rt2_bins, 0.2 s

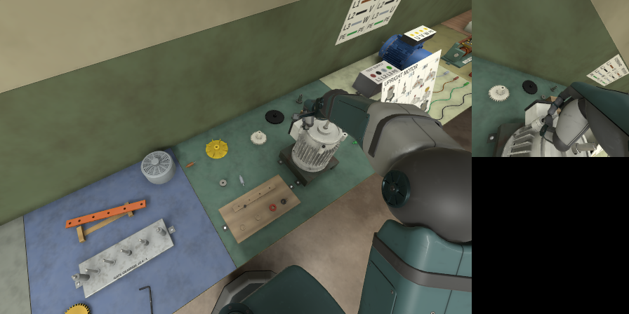R 461 535 1016, 0 0 -100, 62 79 0, 0, tips 18 36 106, 19 55 107, 7 44 63. Base. Head 58 58. Camera -23 232 1609, 28 45 -85, 85 -53 0

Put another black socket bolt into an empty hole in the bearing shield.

0 128 127 126 128 128 128 255 128 128 128 128 128 128 128 128 128 128 128 128 128 128
